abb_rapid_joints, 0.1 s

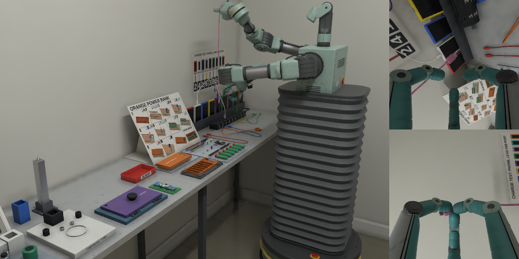R joints 103 -24 -53 62 44 -165 -26, 577 38 704, 77 -64 7, 36 35 -86, 2, tips 0 -13 136, 8 2 133, -5 4 127. L joints 81 14 -92 119 84 -137 157, 539 27 238, 76 10 -64, -64 -9 -77, 35, tips 0 26 132, 23 -13 133, -22 -13 133. Torso joints 386. Base. Camera -454 1933 679, 51 -81 -29, -84 -54 0
T_ROB_R: MoveAbsJ [102.9,-23.7,-53.2,61.9,44.5,-165.1,-25.9], vmax, fine, tool0;
T_ROB_R: g_MoveTo 2.2;
T_ROB_R: Set_thumb [0.0,-12.7,136.3];
T_ROB_R: Set_index [7.8,2.3,132.6];
T_ROB_R: Set_middle [-5.4,3.5,126.7];
T_ROB_L: MoveAbsJ [81.3,14.0,-92.0,118.6,84.5,-137.2,156.7], vmax, fine, tool0;
T_ROB_L: g_MoveTo 35.5;
T_ROB_L: Set_thumb [0.0,25.7,132.3];
T_ROB_L: Set_index [22.5,-12.8,132.8];
T_ROB_L: Set_middle [-22.2,-12.8,133.1];
Set_torso [385.7];
Set_base [0.0,0.0,0.0];

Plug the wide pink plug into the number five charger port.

T_ROB_R: MoveAbsJ [103.0,-23.8,-53.3,61.7,44.5,-165.0,-25.9], vmax, fine, tool0;
T_ROB_R: g_MoveTo 0.0;
T_ROB_R: Set_thumb [0.0,0.8,125.0];
T_ROB_R: Set_index [-6.6,-3.5,121.7];
T_ROB_R: Set_middle [1.0,-0.5,124.5];
T_ROB_L: MoveAbsJ [78.7,8.4,-95.6,108.4,80.3,-139.9,164.2], vmax, fine, tool0;
T_ROB_L: g_MoveTo 35.3;
T_ROB_L: Set_index [22.6,-12.8,132.7];
T_ROB_L: Set_middle [-22.3,-12.8,133.0];
